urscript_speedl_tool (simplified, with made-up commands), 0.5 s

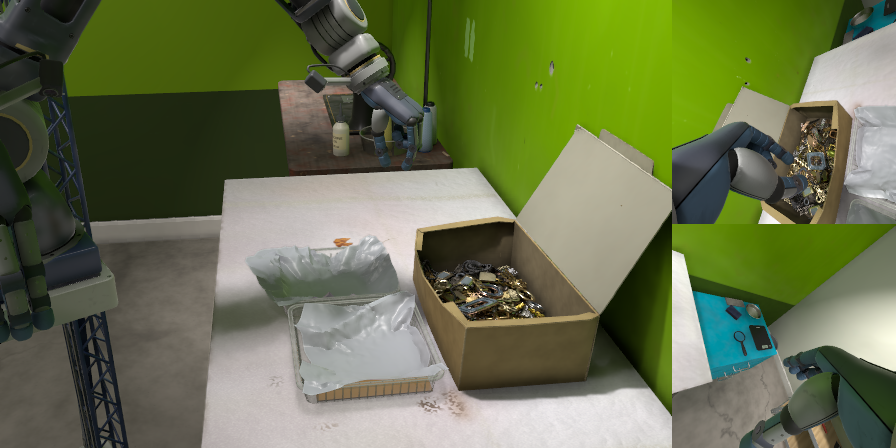R -232 263 447, 0 100 0, 56 0 -83, 81, tips 13 -10 103, 18 89 104, 3 90 105, -11 90 102. L 85 371 983, 0 100 -1, -90 0 44, 8, tips 13 -24 105, 13 -54 106, 5 -36 62, -9 -34 56. Camera 645, 0 43 90, 100 1 0

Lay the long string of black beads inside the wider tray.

right: speedl(in_tool([0.000, 0.000, 0.000, 0.00, 0.00, 0.00]), a=5)
right: rq_move(0)
right: set_thumb([0.000, 0.000, 0.000])
right: set_index([0.000, 0.000, 0.000])
right: set_middle([0.000, 0.000, 0.000])
right: set_ring([0.000, 0.000, 0.000])
left: speedl(in_tool([-0.104, -0.113, 0.101, -0.01, 0.00, -0.65]), a=5)
left: rq_move(255)
left: set_thumb([0.001, 0.000, -0.001])
left: set_index([0.001, 0.007, -0.002])
left: set_middle([0.002, 0.000, 0.000])
left: set_ring([0.000, 0.000, 0.000])
